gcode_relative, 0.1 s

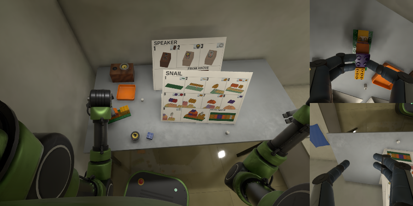R 474 -492 1013, 24 -11 -97, -31 93 -18, 56, tips 0 -37 146, 12 36 147, -12 36 146. L 425 326 842, 1 1 -100, 82 57 1, 21, tips 0 19 129, 12 -19 131, -12 -19 130. Base. Head 12 59. Camera 99 13 1560, 50 11 -86, 21 -98 0

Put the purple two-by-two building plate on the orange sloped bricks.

T1 G91 G1 X0.0 Y0.0 Z0.0 A0.0 B0.0 C0.0 S56.2
T2 G91 G1 X-0.1 Y0.0 Z-2.0 A0.0 B0.1 C-0.5 S5.6
